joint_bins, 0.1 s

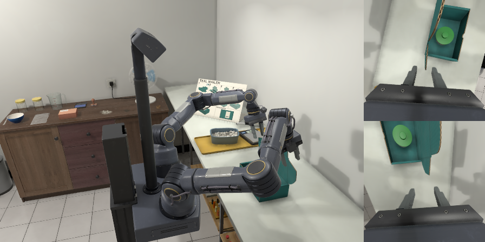R joints 37 53 88 90 -81 91 -41, 547 -189 273, 34 0 -94, 94 0 34, 50. L joints 35 65 82 74 -70 85 -47, 594 171 200, 14 -31 -94, -99 -14 -10, 38. Torso joints 582. Base. Camera -96 -1046 935, 19 88 -43, 97 -23 -4

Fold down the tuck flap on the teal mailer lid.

128 128 128 128 128 128 128 116 128 128 127 128 128 127 128 0 128 128 128 128
